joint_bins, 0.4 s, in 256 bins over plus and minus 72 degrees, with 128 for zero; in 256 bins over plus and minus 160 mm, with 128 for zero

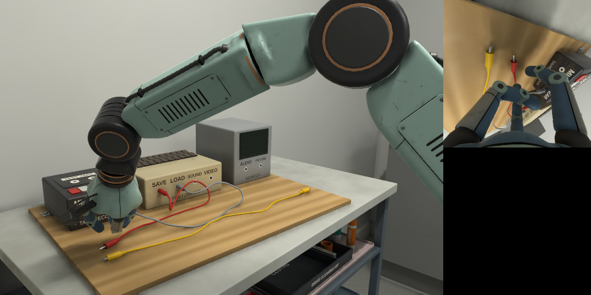R joints -31 24 82 -37 46 65, 587 242 930, 49 -11 -86, 84 -20 50, 36, tips 0 29 102, 21 12 147, -22 12 147. Torso joints 136. Base. Camera -69 505 1256, 76 -61 -24, -63 -78 0

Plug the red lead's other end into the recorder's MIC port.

134 127 127 148 123 99 64 128 91 153 130 129 117 126 130 117 128 128 128 128
